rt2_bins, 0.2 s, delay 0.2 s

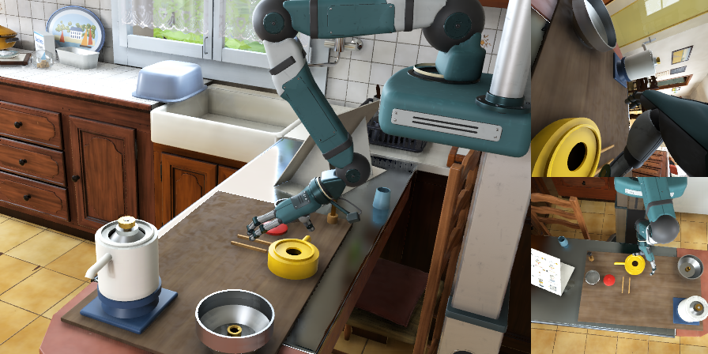R 353 71 112, 37 -30 -88, 68 73 4, 96, tips 15 -30 112, 21 123 112, 5 124 114. Camera -49 1162 750, 35 -85 -39, -91 -40 6

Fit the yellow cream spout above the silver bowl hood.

0 123 121 120 129 128 123 0 128 128 128 128 128 128 128 128 128
